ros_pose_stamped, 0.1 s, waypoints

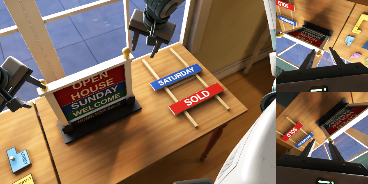R 546 -134 416, 33 -15 -93, 89 38 26, 60. L 686 229 416, 27 -36 -90, -2 93 -37, 60. Base. Camera 179 340 951, 39 -47 -79, -78 -63 -2
right_pose: {position: {x: 0.5459, y: -0.1337, z: 0.4159}, orientation: {x: 0.557, y: 0.810, z: 0.035, w: 0.182}}
right_gripper: {position: 0.0598}
left_pose: {position: {x: 0.6855, y: 0.2294, z: 0.4159}, orientation: {x: -0.034, y: 0.973, z: -0.188, w: 0.130}}
left_gripper: {position: 0.0603}
base: {forward: 0.0000, left: 0.0000, turn_left: 0.000}

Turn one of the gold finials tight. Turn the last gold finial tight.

right_pose: {position: {x: 0.5378, y: -0.1336, z: 0.4148}, orientation: {x: 0.546, y: 0.815, z: 0.036, w: 0.192}}
left_pose: {position: {x: 0.6845, y: 0.2300, z: 0.4152}, orientation: {x: -0.035, y: 0.974, z: -0.186, w: 0.124}}
base: {forward: 0.0001, left: 0.0002, turn_left: 0.001}
